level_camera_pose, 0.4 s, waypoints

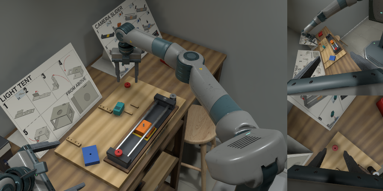R -72 1103 1242, 0 100 -1, 100 0 -3, 72. L -211 830 569, 41 62 67, 55 41 -72, 128. Base. Camera 1983, 0 70 72, 100 0 0
R482776560500600499600500497072 L447708392541562567555541428128 B500500500

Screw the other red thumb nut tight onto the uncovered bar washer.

R482776563500600500600500498072 L447707392541562567555541428128
